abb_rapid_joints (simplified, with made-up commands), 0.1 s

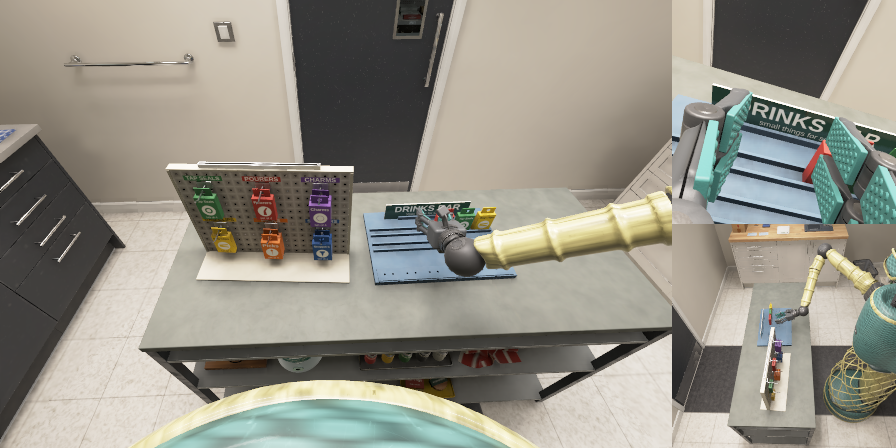R joints 107 50 36 124 -9 60 -56, 763 -255 172, 92 7 -39, 8 -100 0, 56. Torso joints 772. Base. Camera 130 1 801, 69 2 -73, 3 -100 0
MoveAbsJ [107.4,50.4,35.7,123.6,-9.3,59.6,-56.0], v10, fine, tool0;
g_MoveTo 56.1;
Set_torso [772.2];
Set_base [0.0,0.0,0.0];

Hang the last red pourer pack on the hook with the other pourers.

MoveAbsJ [106.2,53.5,34.5,118.9,-14.7,53.9,-54.0], v400, fine, tool0;
